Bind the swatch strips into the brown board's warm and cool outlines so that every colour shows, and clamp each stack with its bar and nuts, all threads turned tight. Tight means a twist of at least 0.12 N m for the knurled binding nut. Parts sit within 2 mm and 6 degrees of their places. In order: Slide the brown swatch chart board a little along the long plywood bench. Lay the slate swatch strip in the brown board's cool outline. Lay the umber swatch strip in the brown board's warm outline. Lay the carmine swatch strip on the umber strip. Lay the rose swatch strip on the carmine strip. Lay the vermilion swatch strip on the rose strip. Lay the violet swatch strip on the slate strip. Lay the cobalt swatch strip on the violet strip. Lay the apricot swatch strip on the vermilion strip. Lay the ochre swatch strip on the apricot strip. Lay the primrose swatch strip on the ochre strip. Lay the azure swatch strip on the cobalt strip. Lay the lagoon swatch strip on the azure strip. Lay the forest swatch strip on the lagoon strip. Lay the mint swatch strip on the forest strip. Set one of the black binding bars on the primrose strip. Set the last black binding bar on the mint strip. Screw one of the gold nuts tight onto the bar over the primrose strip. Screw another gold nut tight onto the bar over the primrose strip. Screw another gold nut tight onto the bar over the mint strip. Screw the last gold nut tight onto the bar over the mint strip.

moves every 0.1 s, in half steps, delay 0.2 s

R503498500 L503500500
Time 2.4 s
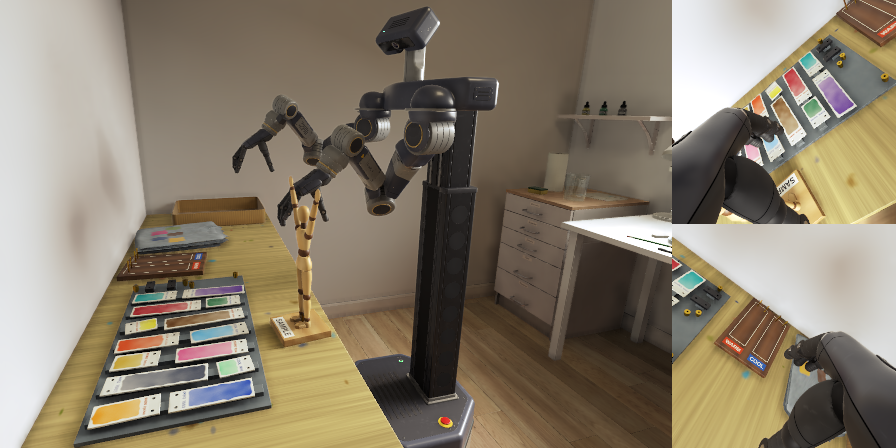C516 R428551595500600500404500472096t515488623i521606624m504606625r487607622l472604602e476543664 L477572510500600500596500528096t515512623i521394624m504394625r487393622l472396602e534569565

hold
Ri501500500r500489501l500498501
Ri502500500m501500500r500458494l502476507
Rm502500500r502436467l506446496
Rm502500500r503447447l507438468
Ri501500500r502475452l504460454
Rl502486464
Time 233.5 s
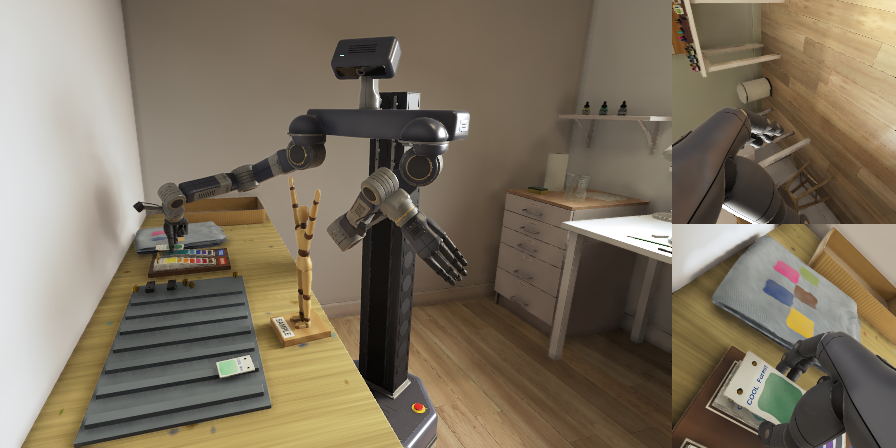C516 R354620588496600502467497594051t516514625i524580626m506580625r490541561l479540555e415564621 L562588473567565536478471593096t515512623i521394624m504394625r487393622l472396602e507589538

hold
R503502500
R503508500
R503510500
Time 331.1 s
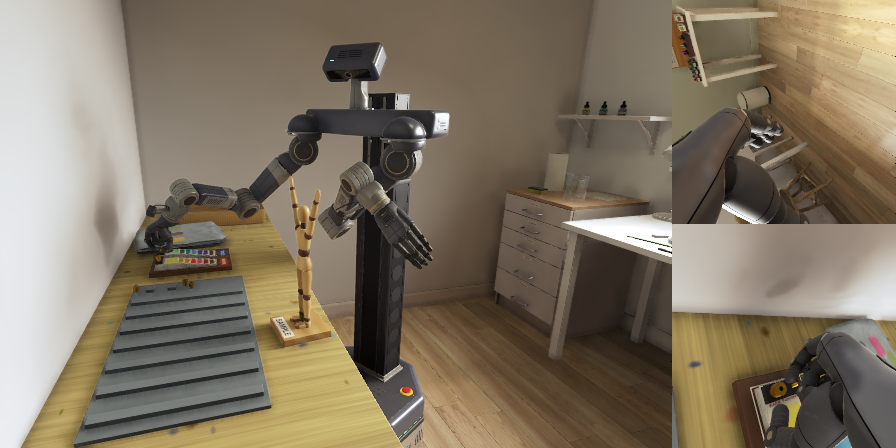C516 R360614554500600500405500533013t517527606i517567607m506543573r490540563l478540558e415587615 L549588496569565531485471594096t515512623i521394624m504394625r487393622l472396602e499589565

R579498441500406500500r500500502e516512533
R580498439500406500500l501499501e509504529
R575506443498418499500e504502518
R569518448498436499500e505504506
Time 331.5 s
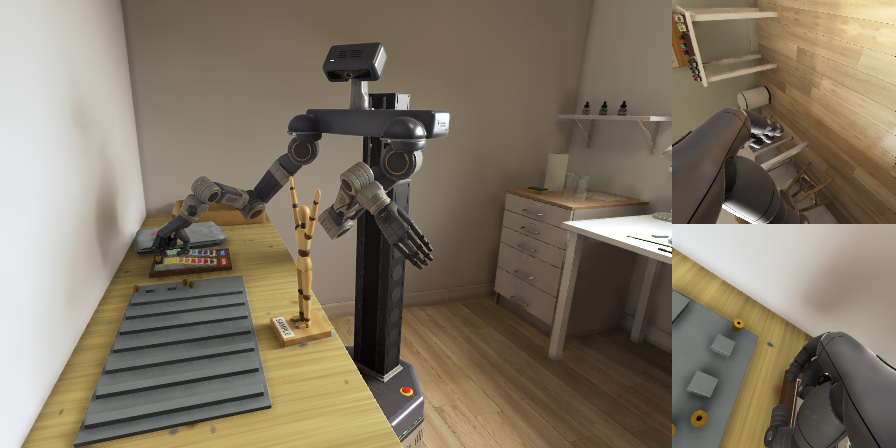C516 R378614539500600501410500457013t517527606i517567607m506543574r490540566l478539559e418589623 L549588497569565531485471594096t515512623i521394624m504394625r487393622l472396602e499589565

R556532459498458499500e510510500
R536548474e518516496
R519550487
R511542495500500500500
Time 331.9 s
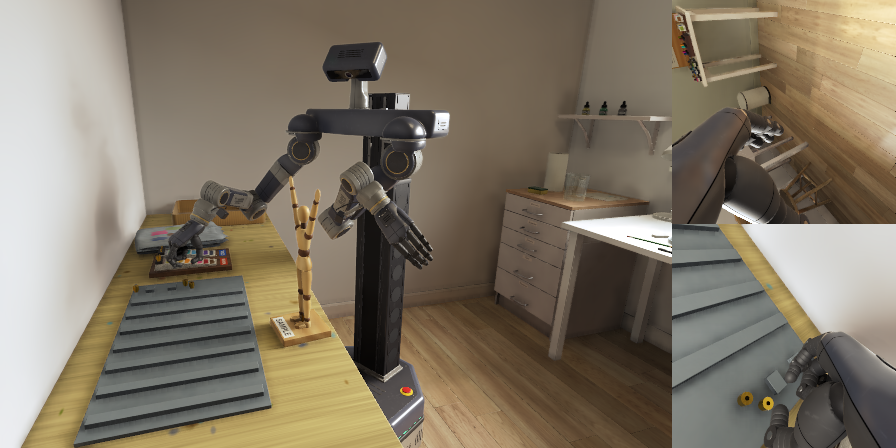C516 R389619530500600500428500430013t517527606i517567607m506543574r490540566l479539560e420591623 L549588496569565531485471594096t515512623i521394624m504394625r487393622l472396602e499589565

R506528499
hold
hold
hold
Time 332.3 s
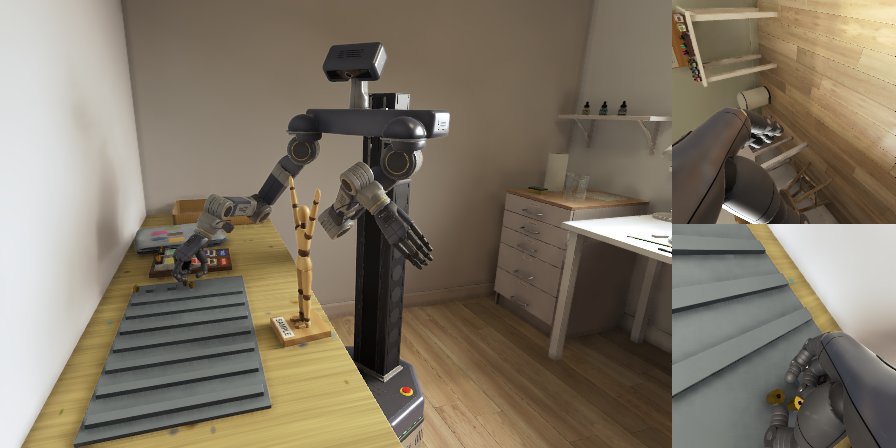C516 R390627529500600500429501430013t517527606i517567607m506543574r490540566l479539560e423594623 L549588496569565531485471594096t515512623i521394624m504394625r487393622l472396602e499589565

hold
hold
R500498500
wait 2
R503498500
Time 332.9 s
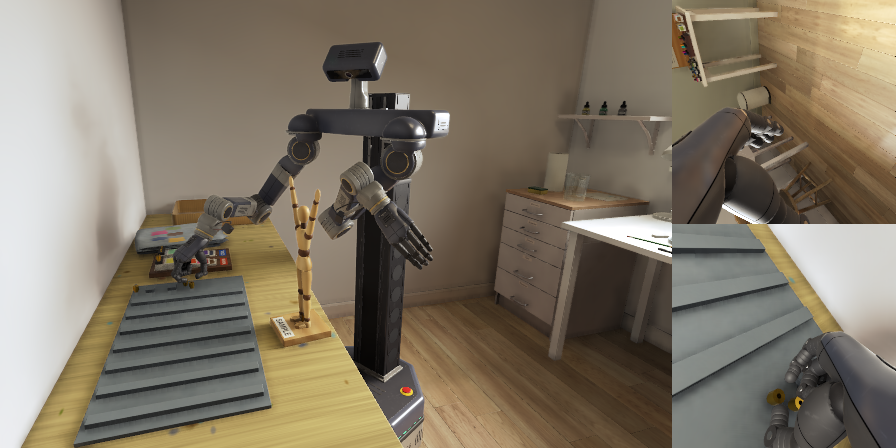C516 R390627529500600500428500430013t517527606i517567607m506543574r490540566l479539560e423594623 L549588496569565531485471594096t515512623i521394624m504394625r487393622l472396602e499589565

hold
R502500501
R502508501t500503499i500497499m500500499r500500499l500500499
R502516501t500502500i500497500m500500501r499500500
R502518501i500498500m500501500r500500499
R502516501t501503499i501497499m500500497r500500497l500501498
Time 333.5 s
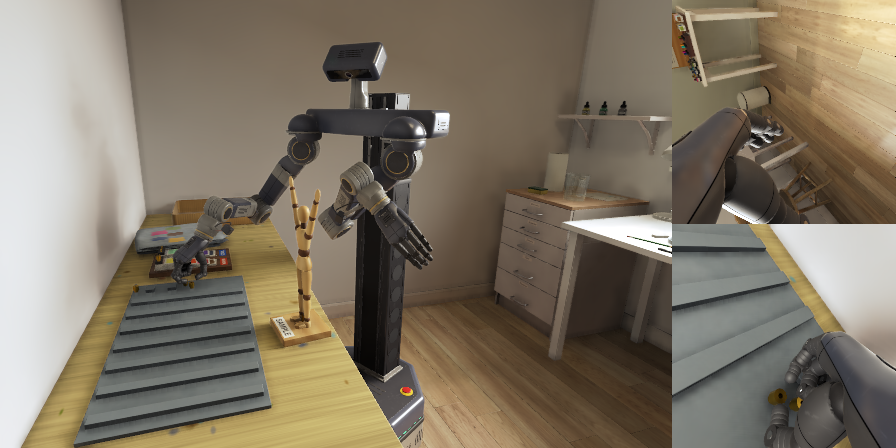C516 R390629529500600500428500430011t517529606i517566607m506543573r490540566l479539559e424594623 L549588496569565531485471594096t515512623i521394624m504394625r487393622l472396602e499589565

R502510501t500499500i500499500m500501500r500500501l500500501
R502504501t500502499i500497499m500500499r500500499l500500499
Rt500499500i500500501m500500502r500500502l500500501
Rt500500501i500501501
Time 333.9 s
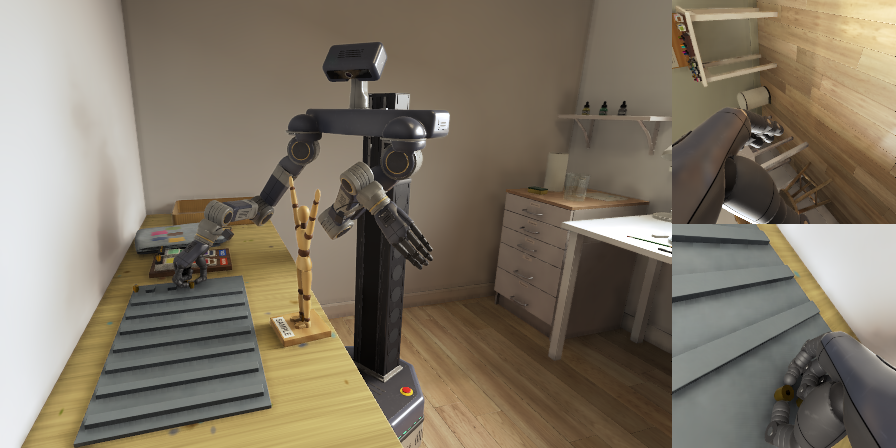C516 R390632529500600500428500430009t517529606i518564607m506544573r490540565l478539559e425595623 L549588496569565531485471594096t515512623i521394624m504394625r487393622l472396602e499589565

Rt500502501i500497501
Rt500504501i500495500
Rt500505500
Ri500496500
Rt500499499i500499499
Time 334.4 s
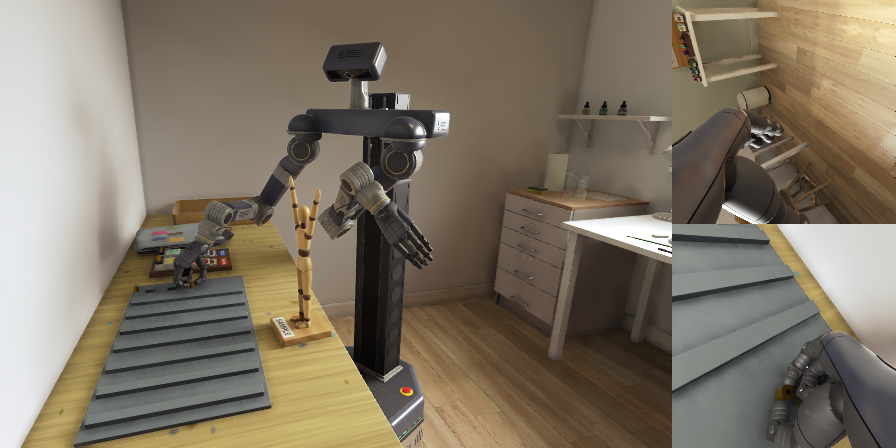C516 R390632529500600500428500430004t517533607i518561608m506543574r490540566l478539559e425595623 L549588496569565531485471594096t515512623i521394624m504394625r487393622l472396602e499589565

Rt501501498i501497498m500500499r500500499l501500499
Ri501496497m500500497r500500497l501500497
Rt501503499i501496499
R502496501t500503499m500500497r500500497
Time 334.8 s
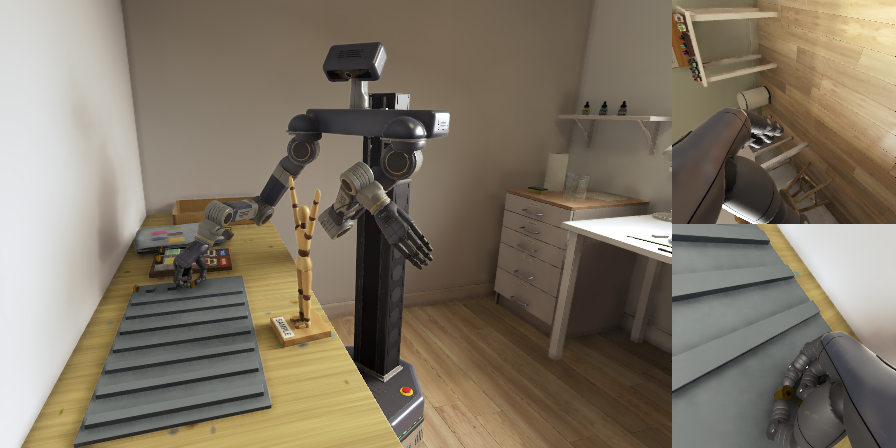C516 R390632529500600500428500430004t518533606i518559607m506543573r490540565l479539558e425595623 L549588496569565531485471594096t515512623i521394624m504394625r487393622l472396602e499589565

R502484501m500500497r500500497l500500498
R502470501t500503499i501496498m500500497l500500498
R502458501m500500497r500500497l500501498e478484497
R498448503
